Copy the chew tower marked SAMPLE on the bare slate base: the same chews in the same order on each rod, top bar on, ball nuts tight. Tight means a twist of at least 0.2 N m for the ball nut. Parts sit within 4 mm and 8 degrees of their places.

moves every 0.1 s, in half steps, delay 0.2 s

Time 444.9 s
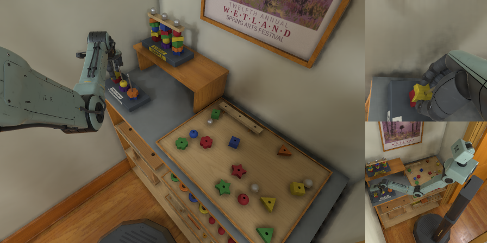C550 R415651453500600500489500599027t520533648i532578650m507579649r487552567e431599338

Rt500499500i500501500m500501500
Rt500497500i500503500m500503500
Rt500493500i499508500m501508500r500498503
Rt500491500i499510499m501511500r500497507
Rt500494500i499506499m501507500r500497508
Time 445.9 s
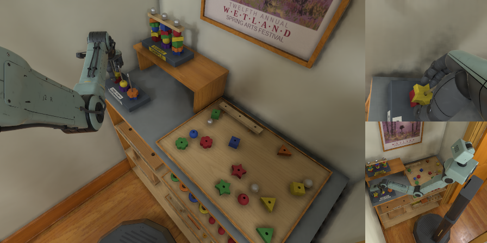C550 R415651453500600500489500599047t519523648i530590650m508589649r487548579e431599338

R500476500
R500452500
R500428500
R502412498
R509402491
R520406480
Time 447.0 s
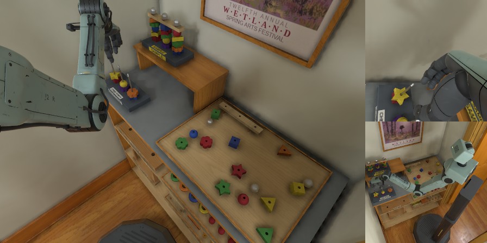C550 R426619443500600501491499600047t519523648i531589650m508589649r487548580e436601335

R579502431498504500500
R581512431496506500500
R581518431
R581526431498504500500
R579534431498504500500
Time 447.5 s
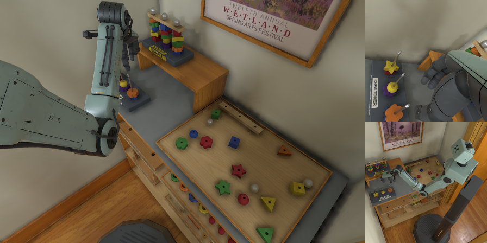C550 R446618426500600501495499600047t519523648i531589650m508589649r487548580e442607323

R576538432498504500500
R574538434498504500500
R574538434498506500500
R574540434
R574538436500504498500
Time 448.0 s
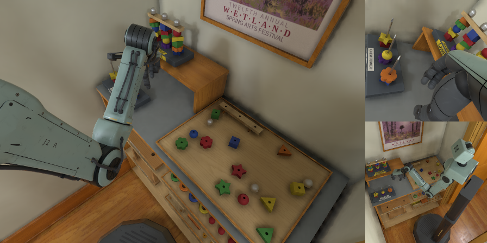C550 R467627407499600500498500600047t519523648i531589650m508589649r487548580e446612307

R574538436500504498500
R574538434498504500500
R576538434498504500500
R576538436498506498500
R574538436
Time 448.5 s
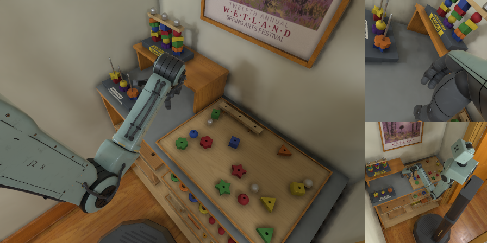C550 R490639387499600501502499600047t519523648i531589650m508589649r487548580e446615293

R568536439500504498500
R561534447500504500500
R541534462
R522534480498502498500
R509522493
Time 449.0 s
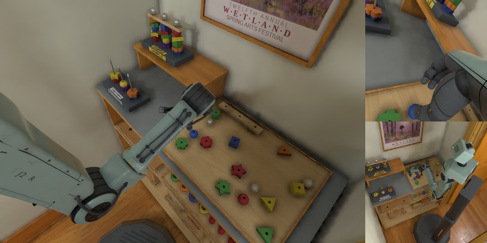C550 R509648371499600501506499600047t519523648i531589650m508589649r487548580e446615290

hold
hold
hold
hold
R500514502
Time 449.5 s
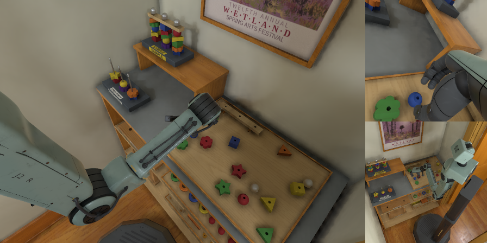C550 R510652369500600501507499600047t519523648i531589650m508589649r487548580e446615289

R500530502
R498538500
R500538500
R500532500
R500526500
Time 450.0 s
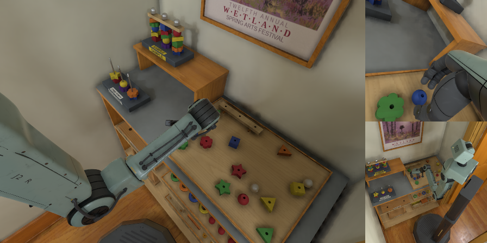C550 R510660370500600500507500600047t519523648i531589650m508589649r487548580e445615289

R500516500
hold
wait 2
Rt500503500i500497500m500497500
Rt500506500i500494500m500494500
Rt500509500i500496500m500491500
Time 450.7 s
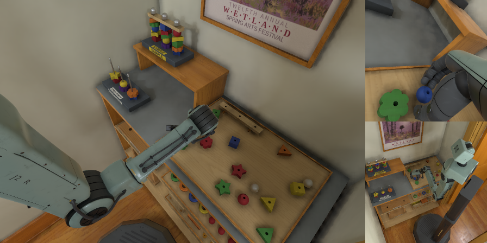C550 R510663370500600501507499600047t519523648i531589650m508589649r487548580e444615288

Rt500504500i500496500m500496500
Rt500503500i500496500m500496500
Rt500503500i500496500
Ri500499500
Rt501510498i500496499m499495499r500501497
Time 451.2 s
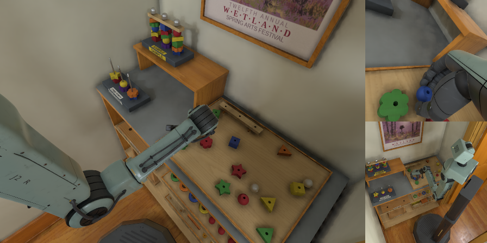C550 R510663370500600501507499600031t519531648i531581650m508580649r487548580e444615288

Rt501512497i499495498m499494498r500500496
Rt501510498i499495499
R498488500i499494499r500500497
R498466502t500509498r500500497
R484452514t500508498r500500497
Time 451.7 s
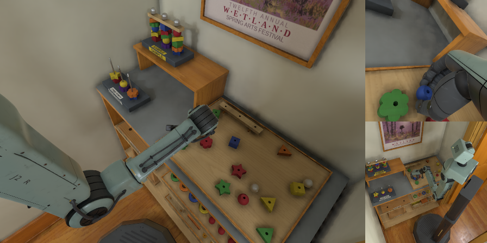C550 R510663370500600501507499600026t520534648i530580650m508578649r487548575e444615288

R466446534i500495499m500496499r500501497
R448450550t500507499m500497500r500501497
R434458561r500501497
R430462564i499496499r500501497
R430462566t500505499i499498500m501498499
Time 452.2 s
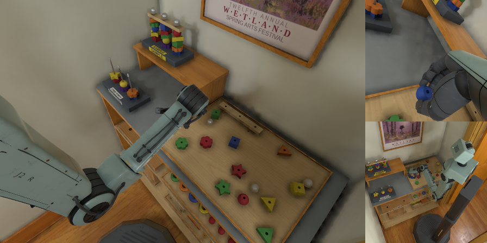C550 R499649380501600500507500600027t519533649i531580650m508578650r487550570e444615290

R430462566t500503499i499499500r500502499
R428464566500498502500t500502499m500499499r500500501
R428462566t500501500i500499500m500499500r500499503
R430462566r500499504
R430464566t500504499i500498499
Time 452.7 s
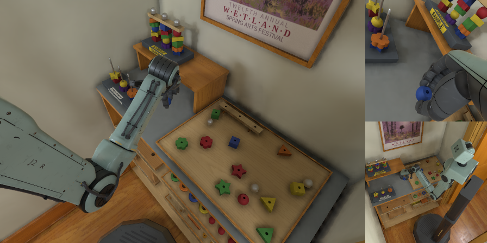C550 R482640396500600499506501600028t519532648i530580650m508579649r487551569e444615296

R430464564
R428462566m500497499
R428462566i500497500
R428466566t501507499i500496500m500495499
R428470568t501509498i499495499r500500498
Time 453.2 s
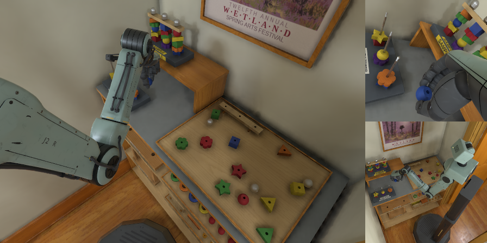C550 R460629416500600499506501600028t519532648i531580650m508578650r487550573e444611312

R428474568t501508499i499496499r500501497
R428476568t500506499i499497499m500497499
R426480568t500504499i500498499m500498499r500500499
R425484570t500503499r500499502
R428490566i500499500r500499503
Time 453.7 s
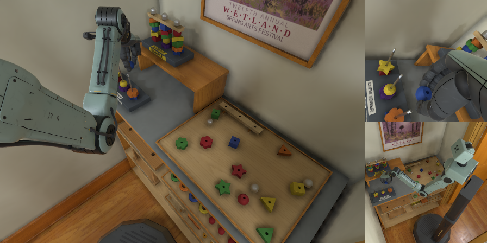C550 R441622434500600499506501600027t519532649i530579650m508578650r487551570e440606326

R432494563m500499500r500499504
R444496552t501505499i500498500m500498499
R459498538r500500501
R475498523
R491498509t500504500
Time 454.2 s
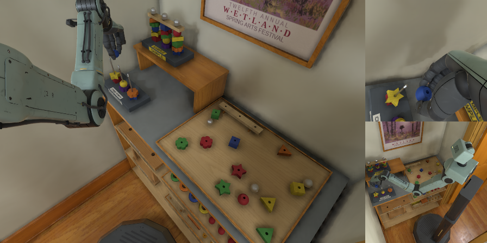C550 R422620451500600499506501600028t519532648i531580650m508578650r487549574e431596342

hold
hold
Rm500499500
R492502501t500503500i499499500r500499501
R475504505
